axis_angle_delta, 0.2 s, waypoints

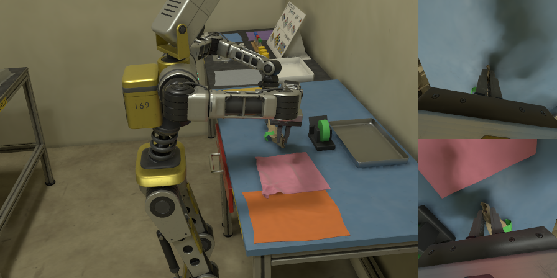R 410 89 914, -10 15 -98, -99 7 11, 14. L 391 265 916, -11 -20 -97, 99 0 -11, 4. Base. Camera 67 -1479 1713, 4 90 -44, 100 -7 -6

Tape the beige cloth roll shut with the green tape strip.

right position: 0.1 0.0 -0.7; rotation: -0.05 -1.00 0.00 1.1; gripper: 0.8
left position: 0.1 0.0 -0.8; rotation: 0.01 -1.00 -0.07 0.8; gripper: 0.0
